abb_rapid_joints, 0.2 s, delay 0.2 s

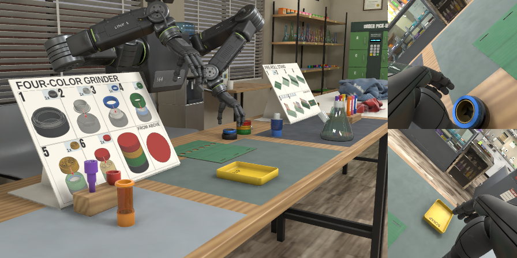R joints 67 82 -45 124 76 -81 40, 456 -341 247, 0 0 -100, 100 0 0, 81, tips 13 -10 103, 18 89 104, 3 89 105, -11 90 102, -24 88 86. L joints 117 8 -134 135 -131 68 -41, 378 32 61, -1 1 -100, -100 -1 1, 68, tips 12 1 104, 18 -80 105, 3 -79 105, -11 -79 102, -23 -81 89. Torso joints 649. Base. Camera 1130 -1302 319, -56 81 -18, 83 56 0
T_ROB_R: MoveAbsJ [66.9,82.4,-45.5,123.7,75.8,-81.0,39.5], vmax, fine, tool0;
T_ROB_R: g_MoveTo 80.6;
T_ROB_R: Set_thumb [12.5,-10.3,103.3];
T_ROB_R: Set_index [17.8,89.0,104.3];
T_ROB_R: Set_middle [3.3,89.5,105.3];
T_ROB_R: Set_ring [-10.6,89.9,102.2];
T_ROB_R: Set_little [-23.7,87.8,85.8];
T_ROB_L: MoveAbsJ [117.2,8.2,-133.8,135.2,-130.7,68.2,-40.7], vmax, fine, tool0;
T_ROB_L: g_MoveTo 68.2;
T_ROB_L: Set_thumb [12.1,1.4,104.3];
T_ROB_L: Set_index [17.7,-79.5,105.3];
T_ROB_L: Set_middle [3.4,-79.4,105.5];
T_ROB_L: Set_ring [-11.0,-79.4,102.4];
T_ROB_L: Set_little [-23.2,-80.7,89.4];
Set_torso [649.0];
Set_base [0.0,0.0,0.0];

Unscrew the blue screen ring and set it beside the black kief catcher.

T_ROB_R: MoveAbsJ [66.7,82.6,-45.6,123.6,75.9,-80.7,39.4], vmax, fine, tool0;
T_ROB_L: MoveAbsJ [112.1,31.7,-134.5,134.3,-145.7,35.8,-100.4], vmax, fine, tool0;
T_ROB_L: g_MoveTo 68.1;
T_ROB_L: Set_thumb [12.2,1.8,104.2];
T_ROB_L: Set_index [17.7,-79.3,105.3];
T_ROB_L: Set_middle [3.4,-79.1,105.5];
T_ROB_L: Set_ring [-11.0,-79.6,102.4];
T_ROB_L: Set_little [-23.3,-81.2,89.6];
